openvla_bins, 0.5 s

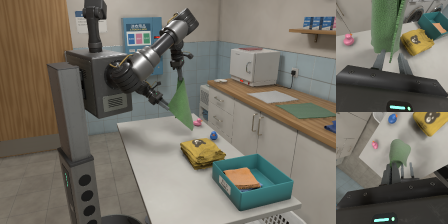R 76 -203 1569, 18 87 47, -25 50 -83, 3. L 2 -30 1620, 80 60 -3, -28 33 -90, 35. Base. Camera 1533, -2 -94 -34

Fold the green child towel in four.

128 128 128 128 128 128 0 128 128 128 127 128 129 1 128 128 128
